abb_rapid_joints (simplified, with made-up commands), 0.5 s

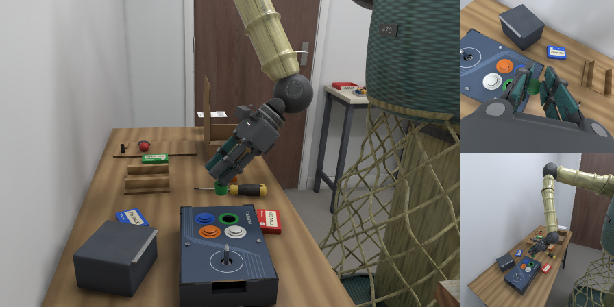R joints 110 0 38 120 -141 -67 -36, 652 63 154, 70 -2 -71, -3 -100 0, 22. Torso joints 815. Base. Camera 894 747 495, -33 -86 -38, -94 35 3
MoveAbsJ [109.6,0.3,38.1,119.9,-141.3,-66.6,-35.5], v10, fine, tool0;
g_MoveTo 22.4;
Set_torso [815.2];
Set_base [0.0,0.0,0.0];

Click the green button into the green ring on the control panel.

MoveAbsJ [106.8,-4.1,38.0,116.6,-146.6,-65.5,-37.4], v150, fine, tool0;
g_MoveTo 17.7;
Set_base [0.1,0.0,0.0];
